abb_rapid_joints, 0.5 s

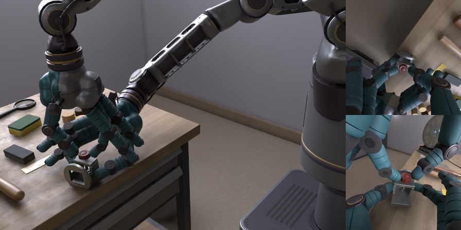R joints -46 100 11 42 70 38 -40, 446 828 838, -25 90 -34, 92 33 19, 56, tips 0 -45 223, 37 124 232, 0 39 224, -37 124 232. L joints 30 32 -36 81 10 54 154, 445 828 900, -1 0 -100, 80 60 -1, 29, tips 0 29 231, 37 -142 224, 0 -28 234, -37 -142 224. Torso joints 29. Camera -296 1253 1423, 61 -64 -47, -74 -67 -5
T_ROB_R: MoveAbsJ [-45.6,99.9,11.0,41.6,69.8,37.7,-40.2], vmax, fine, tool0;
T_ROB_R: g_MoveTo 55.6;
T_ROB_R: Set_thumb [0.0,-44.6,223.3];
T_ROB_R: Set_index [36.8,124.1,232.3];
T_ROB_R: Set_middle [0.0,39.3,223.6];
T_ROB_R: Set_ring [-36.8,124.1,232.3];
T_ROB_L: MoveAbsJ [29.9,32.3,-36.1,81.4,9.6,54.1,153.6], vmax, fine, tool0;
T_ROB_L: g_MoveTo 29.3;
T_ROB_L: Set_thumb [0.0,29.2,231.1];
T_ROB_L: Set_index [36.8,-142.0,224.4];
T_ROB_L: Set_middle [0.0,-28.4,233.9];
T_ROB_L: Set_ring [-36.8,-141.9,224.4];
Set_torso [29.4];

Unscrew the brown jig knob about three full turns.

T_ROB_R: MoveAbsJ [-45.5,100.0,11.2,41.6,69.9,37.5,-40.6], vmax, fine, tool0;
T_ROB_R: g_MoveTo 40.6;
T_ROB_R: Set_thumb [0.0,-36.0,221.0];
T_ROB_R: Set_index [36.9,125.1,232.3];
T_ROB_R: Set_middle [0.0,24.0,218.6];
T_ROB_R: Set_ring [-36.9,125.1,232.3];
T_ROB_L: MoveAbsJ [38.1,29.9,-23.3,81.4,0.6,53.6,100.2], vmax, fine, tool0;
T_ROB_L: g_MoveTo 31.0;
T_ROB_L: Set_thumb [0.0,30.3,232.1];
T_ROB_L: Set_index [36.9,-155.9,212.9];
T_ROB_L: Set_middle [0.0,-28.6,233.5];
T_ROB_L: Set_ring [-36.9,-155.0,213.9];
